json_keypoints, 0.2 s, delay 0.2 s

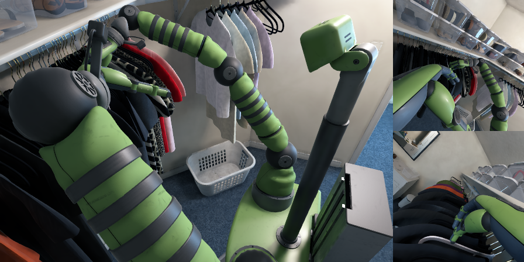R 690 -13 1545, 37 35 -86, 0 93 38, 15, tips 15 27 147, 23 56 144, 6 56 144. L 362 166 1701, -17 -83 -53, -98 19 2, 118, tips 15 27 141, 23 -110 144, 6 -110 144. Camera 78 513 1948, 32 -68 -66, -92 -38 -5
{"right": {"points": [646.6, -55.8, 1647.9, 690.4, -29.4, 1538.0, 690.4, 2.6, 1551.1], "thumb": [15.3, 26.6, 146.8], "index": [22.9, 56.1, 143.9], "middle": [6.1, 56.3, 143.8]}, "left": {"points": [381.7, 265.3, 1764.2, 293.7, 178.5, 1701.9, 429.3, 152.6, 1699.4], "thumb": [15.1, 27.5, 140.9], "index": [23.2, -110.2, 143.8], "middle": [6.1, -110.3, 143.7]}}

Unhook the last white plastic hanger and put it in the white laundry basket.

{"right": {"points": [652.8, -54.8, 1634.0, 696.5, -27.6, 1524.2, 696.5, 4.5, 1537.7], "thumb": [15.4, 26.3, 146.8], "index": [23.6, 55.9, 144.3], "middle": [6.0, 56.5, 143.8]}, "left": {"points": [381.6, 265.3, 1764.4, 293.7, 178.5, 1701.9, 429.3, 152.7, 1699.5]}}
